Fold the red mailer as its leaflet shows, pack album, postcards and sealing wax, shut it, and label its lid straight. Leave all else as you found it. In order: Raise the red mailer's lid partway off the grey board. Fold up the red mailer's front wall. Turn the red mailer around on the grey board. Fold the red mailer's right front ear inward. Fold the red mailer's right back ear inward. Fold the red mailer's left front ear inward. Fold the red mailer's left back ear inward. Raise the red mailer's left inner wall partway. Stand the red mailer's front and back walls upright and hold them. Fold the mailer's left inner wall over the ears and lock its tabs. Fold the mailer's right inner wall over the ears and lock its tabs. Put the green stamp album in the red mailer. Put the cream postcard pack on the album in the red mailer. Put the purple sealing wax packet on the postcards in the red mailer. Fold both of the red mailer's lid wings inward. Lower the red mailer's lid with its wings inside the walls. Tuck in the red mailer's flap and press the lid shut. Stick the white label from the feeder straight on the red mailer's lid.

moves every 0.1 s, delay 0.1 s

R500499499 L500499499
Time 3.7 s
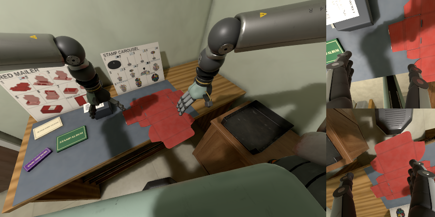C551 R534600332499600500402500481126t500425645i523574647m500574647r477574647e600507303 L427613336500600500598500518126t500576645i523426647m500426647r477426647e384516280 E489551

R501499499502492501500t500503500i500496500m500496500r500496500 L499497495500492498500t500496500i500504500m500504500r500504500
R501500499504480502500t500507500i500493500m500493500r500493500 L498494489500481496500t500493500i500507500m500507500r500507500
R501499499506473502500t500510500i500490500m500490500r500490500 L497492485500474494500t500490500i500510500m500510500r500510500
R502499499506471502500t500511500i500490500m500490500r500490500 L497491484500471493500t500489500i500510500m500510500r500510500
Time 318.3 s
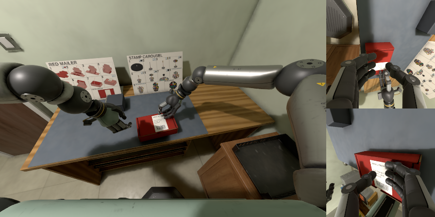C549 R496627353441579484576562520020t500481645i523519646m500518646r477518647e591543312 L452606322526591533473474593022t500521645i523481646m500481647r477482647e368519272 E500548

R500509499
Ri500502501m500501501r500501500
R499503498i500504502m500503502
R499495498m500504502r500504501
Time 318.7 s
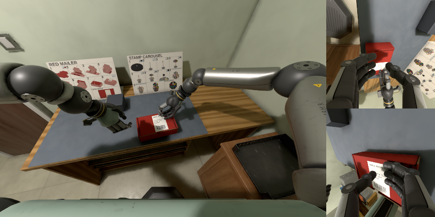C549 R496629353441579485576561521017t500481645i523515645m500515645r477515646e591544312 L452606323526591533473474593022t500521645i523481646m500481647r477482647e368519272 E500548

R501489492i500505502
R506490474r500501500
R510496463i500501500m500501500
R508503475i500499500m500499500
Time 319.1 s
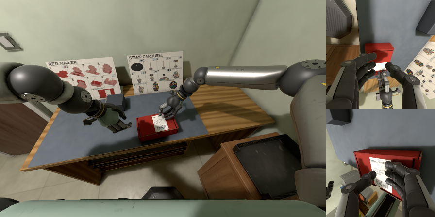C549 R498626348441579484577561520020t500481645i523519647m500519647r477519647e595542309 L453606322526591533473474593022t500521645i523481646m500481647r477482647e368519271 E500548

R503508492
R500511500
R499509500
R500506499m500501500
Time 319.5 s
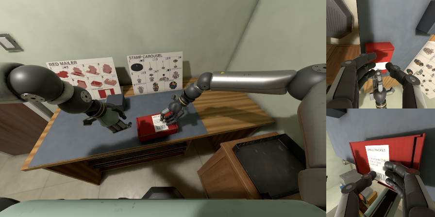C549 R499629342440579485576561520018t500481645i523516646m500517647r477518646e599544308 L452606323526591533473474593022t500521645i523481646m500481647r477482647e368519272 E500548

R500502498i500504501m500503501r500501501e498499501
R500494498i500506502m500504501r500502501e499494500
R496487498m500505501
R486489496m500502500
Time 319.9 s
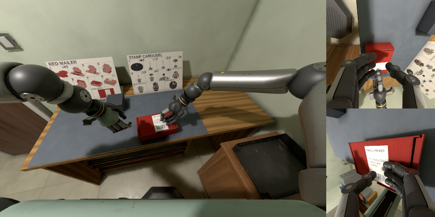C549 R499628342441579484576561520018t500481645i523516646m500517646r477517646e599542308 L452605323526591533473474593022t500521645i523481646m500481647r477482647e368519272 E500548

R480497493i500500499
R487504495i500499499m500499500
R496508498
R501510499
